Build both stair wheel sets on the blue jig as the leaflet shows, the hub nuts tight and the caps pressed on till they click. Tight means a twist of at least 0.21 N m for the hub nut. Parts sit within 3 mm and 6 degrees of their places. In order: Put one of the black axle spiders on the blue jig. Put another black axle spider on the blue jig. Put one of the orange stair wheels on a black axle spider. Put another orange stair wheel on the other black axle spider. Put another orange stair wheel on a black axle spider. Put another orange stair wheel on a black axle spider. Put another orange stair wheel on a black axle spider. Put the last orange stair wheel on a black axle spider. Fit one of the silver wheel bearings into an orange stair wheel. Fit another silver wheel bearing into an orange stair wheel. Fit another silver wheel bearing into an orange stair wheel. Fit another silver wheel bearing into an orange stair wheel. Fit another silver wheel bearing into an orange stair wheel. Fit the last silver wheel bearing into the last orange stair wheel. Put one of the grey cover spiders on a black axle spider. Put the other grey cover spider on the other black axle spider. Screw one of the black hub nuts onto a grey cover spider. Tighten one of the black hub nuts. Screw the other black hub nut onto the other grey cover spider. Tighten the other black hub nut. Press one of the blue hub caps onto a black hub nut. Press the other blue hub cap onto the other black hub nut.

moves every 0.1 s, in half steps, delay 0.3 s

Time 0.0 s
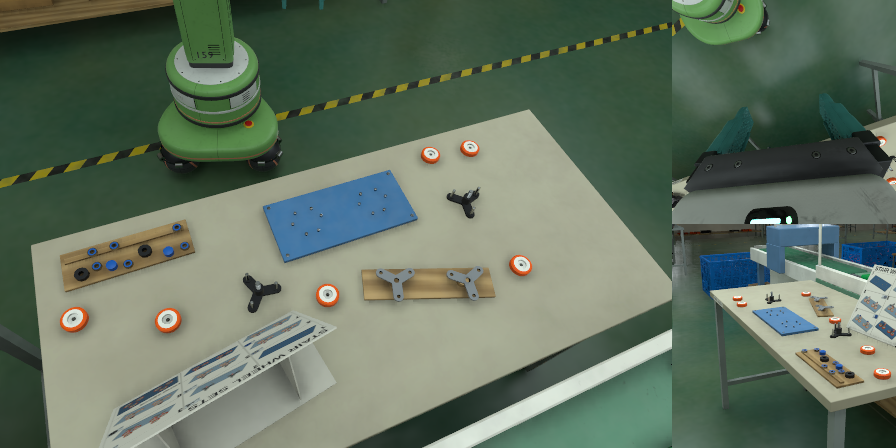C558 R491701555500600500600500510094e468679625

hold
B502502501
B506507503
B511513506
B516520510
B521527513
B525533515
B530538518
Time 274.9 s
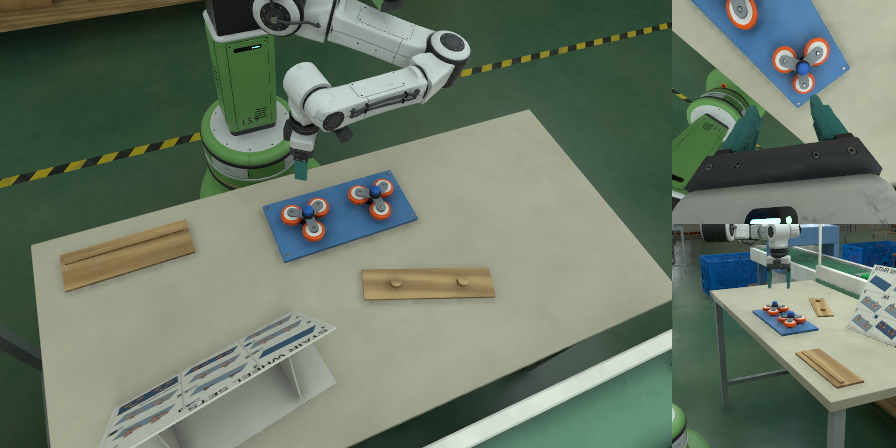C558 R497714423500600500483500401070e572661459

hold
hold
hold
hold
hold
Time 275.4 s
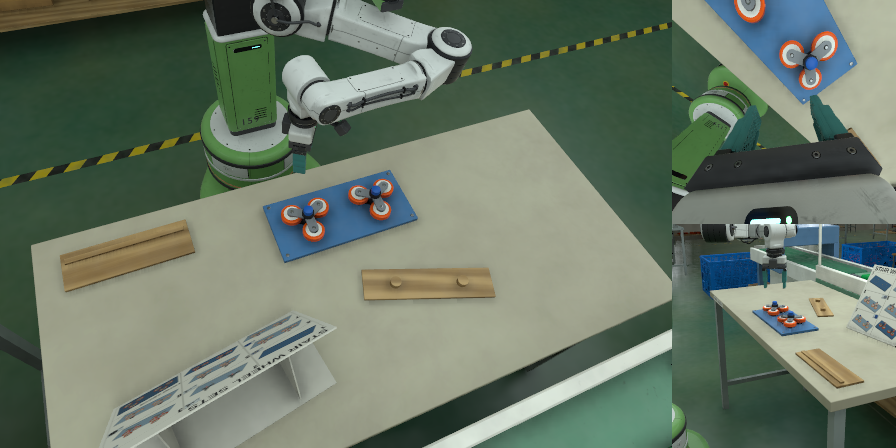C558 R497713425500600500484500401070e572661459

hold
hold
hold
hold
hold
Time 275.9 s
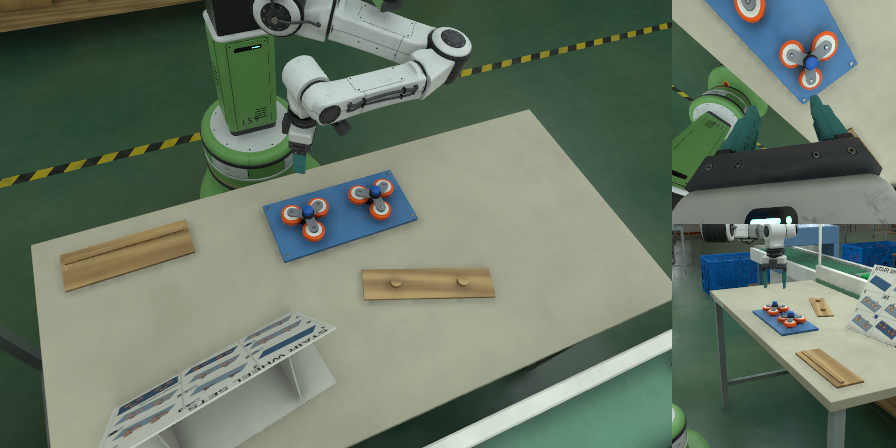C558 R497713425500600500484500401070e572661459

done
